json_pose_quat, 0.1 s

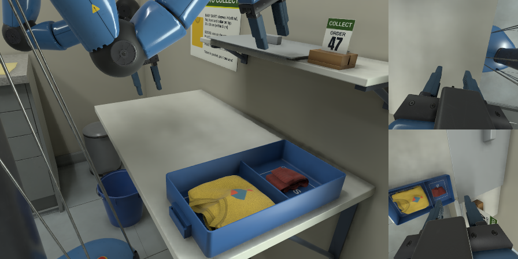R 568 -143 1182, 42 8 -91, 89 18 42, 50. L 322 117 1004, 19 -17 -97, -98 -12 -17, 50. Base. Camera 222 -693 1257, 26 86 -44, 96 -29 1
{"right": {"position": [0.568, -0.143, 1.182], "rotation": [0.138, 0.619, 0.755, 0.168], "gripper": 0.050}, "left": {"position": [0.322, 0.117, 1.004], "rotation": [0.002, 0.737, -0.664, 0.128], "gripper": 0.050}, "base": [0.000, 0.000, 0.000]}

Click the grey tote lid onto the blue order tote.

{"right": {"position": [0.579, -0.116, 1.192], "rotation": [0.131, 0.621, 0.756, 0.161], "gripper": 0.053}}
